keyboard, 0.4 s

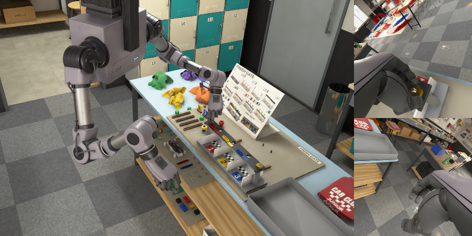R 0 879 854, 0 100 0, 87 0 -50, 43, tips 15 18 124, 23 76 125, 5 76 125, -11 40 65, -27 38 59. L 223 1037 1511, 1 100 1, 11 -1 99, 22, tips 15 -28 124, 22 -65 126, 5 -64 125, -12 -41 57, -28 -39 51. Base. Camera 1203, 2 57 82, 100 -4 0

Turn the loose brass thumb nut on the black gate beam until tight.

R> x1 L> d1 r1 e31 x14 thumb 1 -2 -1 index 0 1 -1 ring 0 -1 0
